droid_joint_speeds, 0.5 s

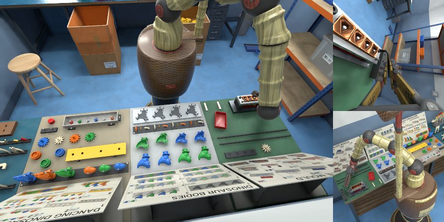R joints -33 50 22 80 69 67 -56, 399 528 113, -57 66 -49, -26 43 87, 5. Torso joints 280. Base. Camera 877 -134 800, -56 10 -83, 14 99 2

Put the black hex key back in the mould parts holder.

[-0.04, -0.27, -0.04, 0.19, -0.43, -0.18, 0.21, 1.00, 0.000, 0.000, 0.000, 0.000]
